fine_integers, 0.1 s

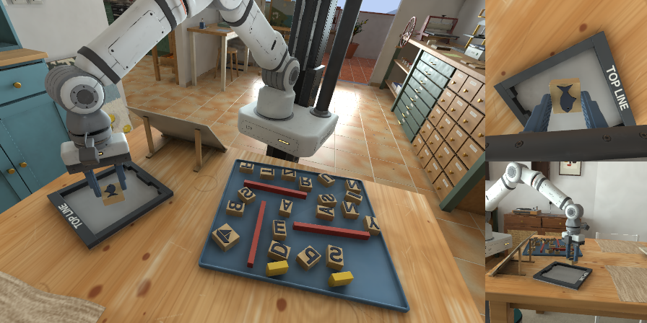R 712 -60 81, 0 0 -100, 92 -39 0, 41. Base. Camera 865 386 460, -68 -43 -59, -58 81 8
71160,-5990,8120,26230,17280,36,4070,0,0,0

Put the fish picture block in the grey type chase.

73377,-12041,7886,24368,19822,55,3081,0,0,1
